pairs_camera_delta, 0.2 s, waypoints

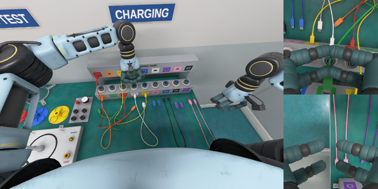R 380 65 447, 2 69 72, -99 9 -5, 14, tips 19 -15 109, 19 15 109, -19 15 109, -19 -15 109. L -45 -63 488, 9 72 69, -98 18 -7, 0, tips 19 3 109, 19 -6 110, -19 -8 109, -19 2 109. Base. Head -6 57. Camera 1331, 0 -54 -84

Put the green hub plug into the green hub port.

R: position x=-1 y=+0 z=+0 grip=+1 thumb thumb_x=+0 thumb_y=+0 thumb_z=+0 index index_x=+0 index_y=+0 index_z=+0 middle middle_x=+0 middle_y=+0 middle_z=+0 ring ring_x=+0 ring_y=+0 ring_z=+0 | L: position x=+1 y=+5 z=+27 rotation rx=+0.7 ry=+0.6 rz=+0.5 thumb thumb_x=+0 thumb_y=-14 thumb_z=-13 index index_x=+0 index_y=+22 index_z=-24 middle middle_x=+0 middle_y=+19 middle_z=-20 ring ring_x=+0 ring_y=-19 ring_z=-21 | base forward=+0 left=+0 turn_left=+0.0
